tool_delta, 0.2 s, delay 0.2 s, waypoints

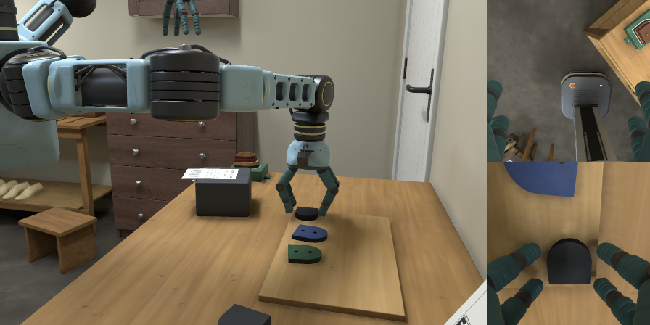R 125 300 812, 0 100 0, -96 0 27, 48, tips 19 -32 131, 19 32 131, -19 32 131, -19 -33 131. L -179 -50 1290, 0 100 0, 57 0 -82, 112, tips 19 66 131, 19 -66 131, -19 -66 131, -19 66 131. Base. Camera 335, 0 25 97, 100 0 0

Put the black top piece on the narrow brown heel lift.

R500500512500500500501t500500500i500500500m500500500r500499500 L500500500500500500500 B500500500
